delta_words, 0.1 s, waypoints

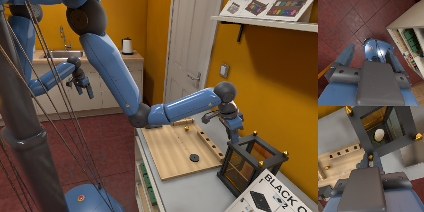R 330 437 561, 40 91 6, 17 -1 -99, 17. L -447 513 1037, 10 98 18, 86 0 -51, 94. Base. Camera 671, 3 48 88, 100 -6 0

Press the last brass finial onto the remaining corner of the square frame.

R down 7 tipaway 0 close 16 L down 1 away 1 B500501500
